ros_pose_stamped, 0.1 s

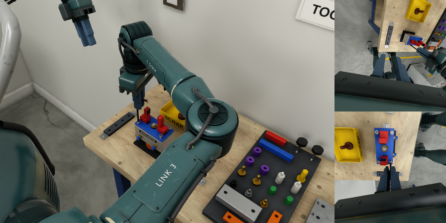R 466 61 171, -1 1 -100, -97 -25 1, 4. L 491 287 268, -9 -43 -90, 1 -90 43, 25. Base. Camera 57 -368 707, 56 45 -69, 64 -77 2
right_pose: {position: {x: 0.4656, y: 0.0610, z: 0.1706}, orientation: {x: -0.791, y: 0.612, z: 0.008, w: 0.001}}
right_gripper: {position: 0.0043}
left_pose: {position: {x: 0.4915, y: 0.2870, z: 0.2683}, orientation: {x: 0.974, y: -0.006, z: -0.046, w: 0.221}}
left_gripper: {position: 0.0247}
base: {forward: 0.0000, left: 0.0000, turn_left: 0.000}

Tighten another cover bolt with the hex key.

right_pose: {position: {x: 0.4679, y: 0.0631, z: 0.1706}, orientation: {x: -0.917, y: 0.398, z: 0.008, w: -0.001}}
right_gripper: {position: 0.0004}
left_pose: {position: {x: 0.4915, y: 0.2871, z: 0.2683}, orientation: {x: 0.974, y: -0.006, z: -0.046, w: 0.220}}
base: {forward: -0.0002, left: 0.0000, turn_left: 0.000}
